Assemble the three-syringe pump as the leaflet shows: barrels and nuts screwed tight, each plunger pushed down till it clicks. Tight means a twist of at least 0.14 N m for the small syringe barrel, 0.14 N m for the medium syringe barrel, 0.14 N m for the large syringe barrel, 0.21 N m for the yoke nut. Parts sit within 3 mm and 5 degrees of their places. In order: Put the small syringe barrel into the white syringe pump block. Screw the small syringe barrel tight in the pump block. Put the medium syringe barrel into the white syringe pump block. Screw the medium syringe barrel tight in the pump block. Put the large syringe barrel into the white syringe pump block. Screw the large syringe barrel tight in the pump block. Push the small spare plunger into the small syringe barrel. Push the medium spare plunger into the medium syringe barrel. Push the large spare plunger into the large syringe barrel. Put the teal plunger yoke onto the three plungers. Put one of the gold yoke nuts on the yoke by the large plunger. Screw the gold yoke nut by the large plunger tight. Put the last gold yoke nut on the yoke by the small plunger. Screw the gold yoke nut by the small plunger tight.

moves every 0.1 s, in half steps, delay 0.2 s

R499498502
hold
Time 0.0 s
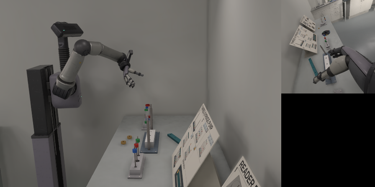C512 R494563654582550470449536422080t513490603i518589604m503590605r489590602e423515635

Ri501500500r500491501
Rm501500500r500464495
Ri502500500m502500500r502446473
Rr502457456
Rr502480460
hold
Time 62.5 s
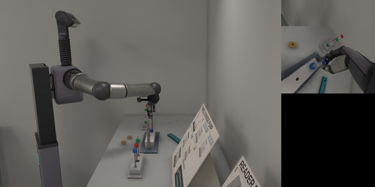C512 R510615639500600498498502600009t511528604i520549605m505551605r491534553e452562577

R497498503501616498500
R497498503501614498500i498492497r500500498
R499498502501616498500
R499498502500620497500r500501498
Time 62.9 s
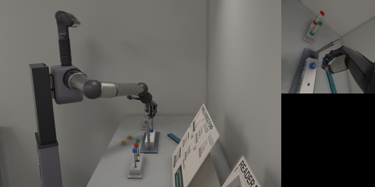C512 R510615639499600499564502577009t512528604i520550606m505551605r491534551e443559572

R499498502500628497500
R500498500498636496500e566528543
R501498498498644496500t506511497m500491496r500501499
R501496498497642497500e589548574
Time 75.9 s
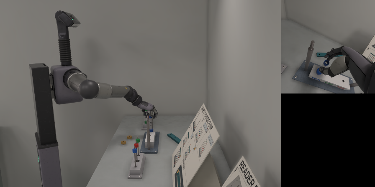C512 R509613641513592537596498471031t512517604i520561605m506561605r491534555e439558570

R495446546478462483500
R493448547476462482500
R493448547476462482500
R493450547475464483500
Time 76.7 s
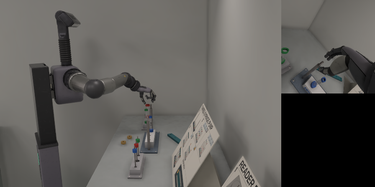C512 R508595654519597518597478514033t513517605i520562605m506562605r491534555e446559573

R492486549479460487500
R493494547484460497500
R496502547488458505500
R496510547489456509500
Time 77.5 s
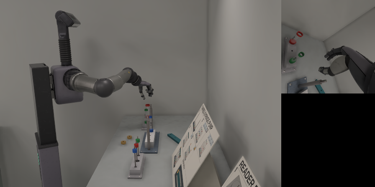C512 R506592669519598507577481560033t513517605i520562605m506562605r491534555e456559580

R495542549490456512500e535530539
R495544549490456512500e537526543
R493544547490456512500e536520544
R493544544490458512500
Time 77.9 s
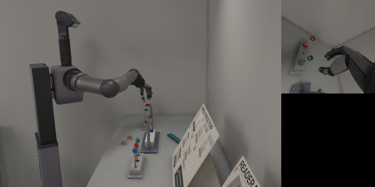C512 R505598677509599505561490579033t513517605i520562605m506562605r491534555e462562586

R494542537492466509500
R496542526495478506500
R498534514497488503500
hold
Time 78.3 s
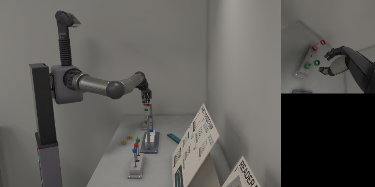C512 R505606684502600501541499591033t513517605i520562605m506562605r491534555e468565593

R499508502
hold
hold
hold
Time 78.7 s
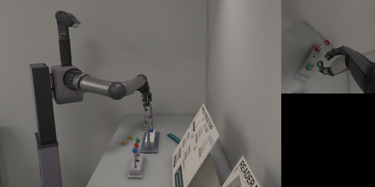C512 R505610685500600500536500593033t513517605i520562605m506562605r491534555e469567595

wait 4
R499512502
R499526502
R499534502
R497532500
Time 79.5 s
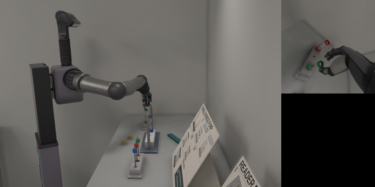C512 R505611685500600500536500593033t513517605i520562605m506562605r491534555e469567595

R499520502
hold
hold
Rt500506500i500496500m500495500
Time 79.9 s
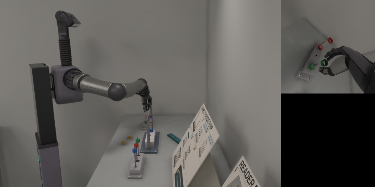C512 R505616685500600500536500593033t513517605i520562605m506562605r491534555e469568595

Ri500495500
Rt500507500m500494500
Rt500506500i500495500m500494500
Rt500505500i500495500m500494500
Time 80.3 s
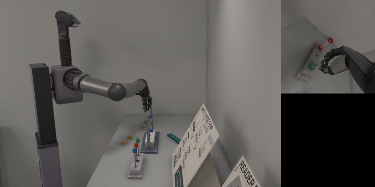C512 R505617685500600500536500593024t513522605i520558605m506558606r491534555e469568595

Rt500506499i500495500m500494499
Rt500501499i499495500m499499499
Rt500505499i499499500m499498499
Rt500509497i499498499m499496498r500500499
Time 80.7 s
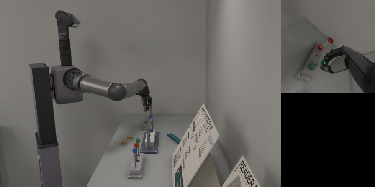C512 R505617685500600500536500593016t513525605i521554606m506553606r491534555e469568595

Rt501514496i499497498m500494498r500500497
Rt501510497m500495498
Rt500509498
Rr500500498
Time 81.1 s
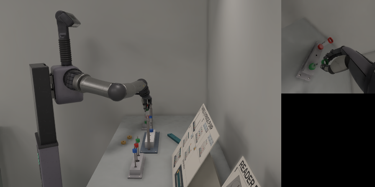C512 R505617685500600500536500593015t513526604i520554605m505554605r491534553e469568595

Rr500500498
hold
Rr500500498
hold
R497488500
R496466499r500501498
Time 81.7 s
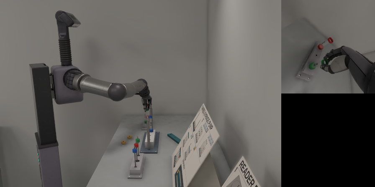C512 R505617685500600500536500593015t513526605i520554605m505553605r491534550e469568595

R490454484500492500500
R481458457500478500500
R474470432500466500500
R467482416500458500500t500511497i500495499m500494498r500501499
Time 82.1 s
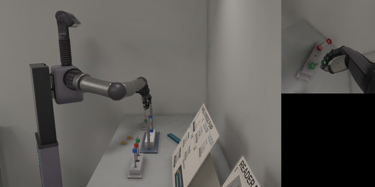C512 R504613685500600500535500594015t513526605i520554605m505553605r491535548e468567594

R467488410500454500500t500512496
R468490409500452500500i499494499m500493498
R475490410502452501500
R482492408500452500500
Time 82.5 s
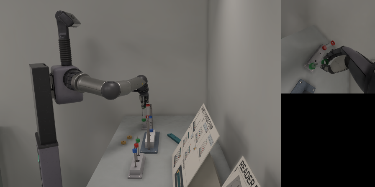C512 R500609672500600500515500599014t512526605i520553605m505553605r491536547e461564585

R493494407500452500500
R503494408500452500500
R513496411500452500500
R525496413500452500500
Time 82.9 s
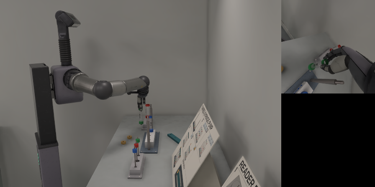C512 R496608656500600500487500599014t512526604i520553605m505553606r491536547e454561578

R533498413500452500500
R541498413500452500500
R542498415500452500500e526512522
R542498418498454499500e529514525
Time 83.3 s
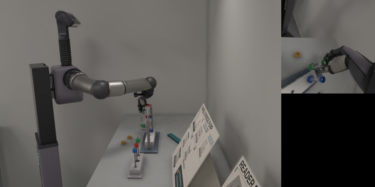C512 R500608641500600500461500592014t512526604i520553605m505553606r491536547e452561577

R535506432498462499500
R524516454497474500500
R512520476
R505514491
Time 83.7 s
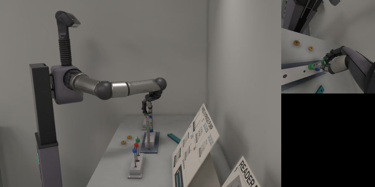C512 R507608627500600501439500579014t512526604i520553605m505553606r491536547e456563581

hold
hold
hold
hold
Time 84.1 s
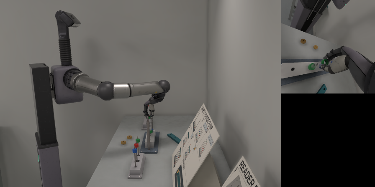C512 R508611624500600500434500575014t512526604i520553605m505553606r491536547e458564582

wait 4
R499500502
R499504504
R498510506
R498512506
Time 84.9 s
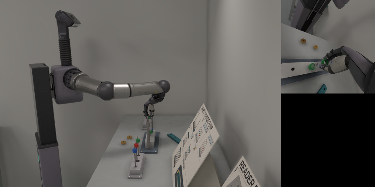C512 R509611624500600500434500575014t512526604i520553605m505553606r491536547e458564582

R497512503
R499512502
R499510502
R499506502
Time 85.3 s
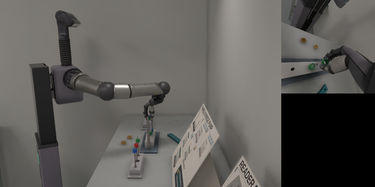C512 R508613625500600500434500575014t512526604i520553605m505553606r491536547e458564582

R497498503
hold
R499496504
hold
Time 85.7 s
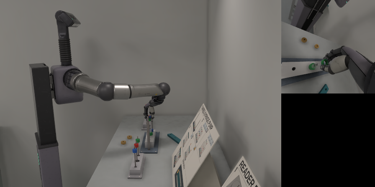C512 R508614624500600500434500575014t512524605i520552605m505551605r491536547e458564582

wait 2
R497498503t502515496m500496498
R497498500501502498500i499495498
R497498500501522498500
R497498500500548500500m500495498
R497498500500584500500t501513497i499496499
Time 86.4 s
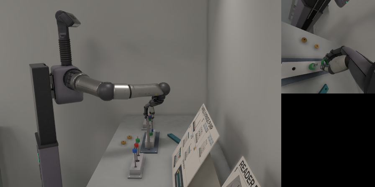C512 R509614624500600500435500576014t512525605i520552605m505552605r491536547e458564582

R499500502500614500500t501511497i500497499m500496499
R499500502500634500500
R499500502500640500500t502512497i499496499
R499500502503636500500t502513497i499495499m499494498
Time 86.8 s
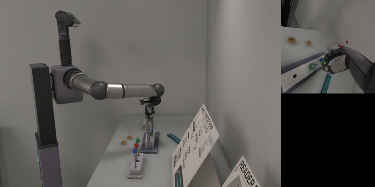C512 R509614624500600499478501598015t512525605i520553605m506553606r491536547e451561576

R499500502501628498500t503514496i499494498m499493497e426462470
R499500502501620498500
R497500503501612498500
R497500503501606498500
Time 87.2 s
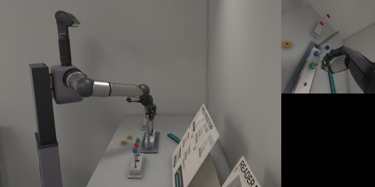C512 R508614624500600499552501585014t512526605i520553605m505553606r491536547e436556569

R499500504501606498500
R500500503501610498500
R500500503500618497500
R502500501500628497500
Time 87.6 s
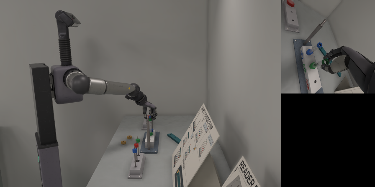C512 R508614624499600499592501540014t512527605i520553605m505554606r491536547e432552567

R502498501498638499500
R502498501498644499500
R502498501497638497500t502507498i499496499m500495498
R500498500496616499500t500501500i500499500m500499500
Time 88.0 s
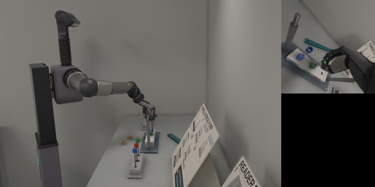C512 R508614624499600501595502469014t512527605i521553605m505554605r491536547e439556570

R500498500496586499500t500499500i500501500m500502500
R499498502497550500500t500498500i500503500m500503500
R499498502497524500500t500498500i500504500m500504500
Rt500498500i500504500
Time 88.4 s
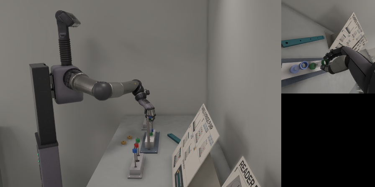C512 R508614624500600501559501419017t512524605i521554605m505555606r491536547e453563578

Ri500501500
Rt500497500r500500501
R499500502500498500500t501498500r500499504
R499500502500482500500r500498505
R499500502500458500500r500498506
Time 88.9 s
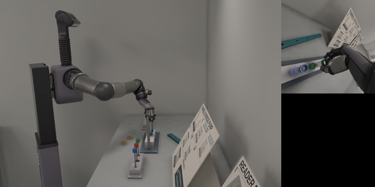C512 R508614624500600500554500416023t511522605i521557605m505558606r491536547e456564580

R500498500500422500500
R497498500500390500500i499501500r500500503
R497498500500370500500r500500502
R496498502500360500500
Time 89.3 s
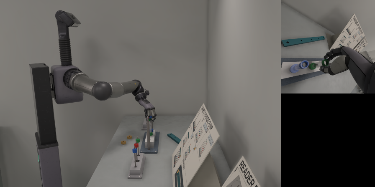C512 R509614624500600500569500428024t512521605i521557605m505558606r492534553e452562577

R497496503501364498500e412462464
R499496502501372498500
R500496500501382498500
R502496501503388497500
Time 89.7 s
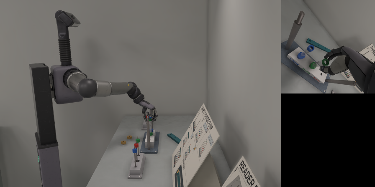C512 R508614624498600499600502496024t512521605i520558605m505558606r492534555e437556569

R504496501503392497500
R504496501503390497500
R503496503503386497500
R502496504503378497500
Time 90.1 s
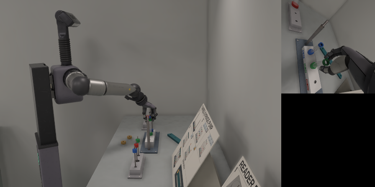C512 R508614624498600499582502558025t512521605i520558605m505558606r492534555e432554567

R500496506503370500500
R499496507503362500500
R498496506503356500500
R499496504503362500500t500507499i500496500m501494499e591532563
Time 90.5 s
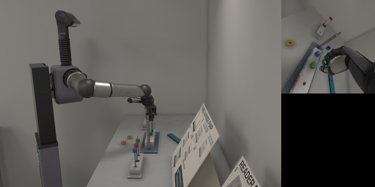C512 R508614623499600499528501596025t512521605i520558605m505558606r492534555e439557570

R497496503501382498500
R497498503500418500500t500506500i500496501m500494500
R497498503500474500500t500499500i500496500m499500500
R497498500500530500500i500495500m500501500
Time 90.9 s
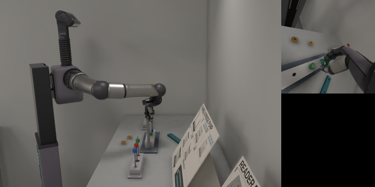C512 R509614624500600500453500588018t512524605i520555605m505554605r492534555e454562579

R497500500500582500500t500504499i500498499m500498499
R497500500498616499500t501511498i500497499m500496499r500500499
R497500500500634500500t501514496i499496498m500494498r500500497
R499498502500638500500t502513496i499495498m500494498
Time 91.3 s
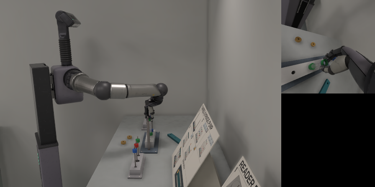C512 R509614624500600500456500590018t512523605i520553606m505554605r492534555e453562578

R499498502502632501500t502511497e414466462
R499498502503626500500t503511497r500500498
R499498502501618498500t503512497i499494499m500493498r500500498
R499498502501612498500t503513496m500492497r500500498
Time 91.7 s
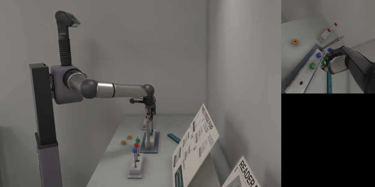C512 R508614624500600499530501595014t512526604i520553605m505553605r492534553e439557570

R497498503501608498500i499493498r500500498
R499500504501608498500r500500498
R500500503500612500500r500501498
R500498503498620499500
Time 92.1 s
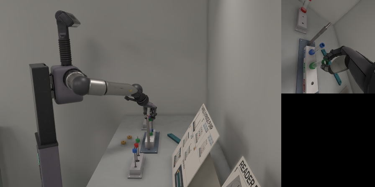C512 R508614624499600499582501557014t512526604i520553606m506553606r492534550e432553567

R500498503498630499500
R502498501497640497500t504512496r500501499
R500498500497644497500
R500498500497634497500t502506498i499496499m500496498
